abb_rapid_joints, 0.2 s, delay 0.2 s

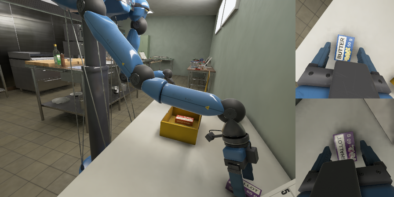R joints 8 40 46 -7 -65 17, 728 -325 34, 34 -15 -93, -39 -92 1, 80. L joints 11 -21 125 -9 -84 23, 367 306 33, 31 21 -93, 57 -82 0, 73. Torso joints 687. Base. Camera 577 -750 400, -37 87 -32, 91 40 5
T_ROB_R: MoveAbsJ [7.5,40.1,46.4,-6.8,-65.5,17.3], vmax, fine, tool0;
T_ROB_R: g_MoveTo 79.6;
T_ROB_L: MoveAbsJ [11.1,-20.9,124.9,-8.7,-83.8,22.7], vmax, fine, tool0;
T_ROB_L: g_MoveTo 73.2;
Set_torso [686.9];
Set_base [0.0,0.0,0.0];

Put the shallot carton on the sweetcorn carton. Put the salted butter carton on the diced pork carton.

T_ROB_R: MoveAbsJ [7.6,41.9,41.0,-6.9,-61.7,17.8], vmax, fine, tool0;
T_ROB_L: MoveAbsJ [11.6,-20.4,122.5,-8.6,-81.6,22.5], vmax, fine, tool0;
Set_base [0.1,0.0,0.0];
